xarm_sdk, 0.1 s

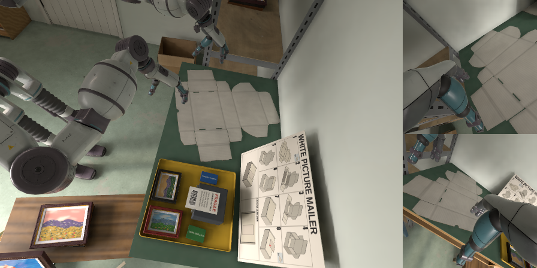R 678 30 977, -2 -2 -100, 100 4 -2, 119, tips 21 -14 152, 30 130 154, 6 130 155. L 824 308 993, -18 2 -98, -97 -16 17, 119, tips 21 14 152, 30 -130 154, 6 -130 154. Base. Camera 819 -557 1692, 4 51 -86, 98 14 12
right.set_servo_cartesian([677.7, 30.3, 977.5, -179.0, 0.8, 92.2])
right.set_gripper_position(850)
right.move_thumb(21.4, -13.6, 151.9)
right.move_index(29.9, 129.6, 153.6)
right.move_middle(5.8, 130.3, 154.5)
left.set_servo_cartesian([824.1, 307.8, 992.7, 170.0, 2.9, -81.0])
left.set_gripper_position(850)
left.move_thumb(21.4, 13.6, 151.9)
left.move_index(29.9, -129.6, 153.6)
left.move_middle(5.8, -130.2, 154.5)
base.move(0.0, 0.0, 0.0)

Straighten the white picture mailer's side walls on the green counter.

right.set_servo_cartesian([728.9, 1.1, 968.5, -177.2, 1.4, 95.8])
right.move_thumb(21.3, -13.4, 152.0)
right.move_index(30.0, 129.5, 153.6)
right.move_middle(5.7, 130.2, 154.5)
left.set_servo_cartesian([825.8, 306.6, 938.7, 170.1, 2.9, -80.8])
base.move(0.1, -0.1, 0.0)
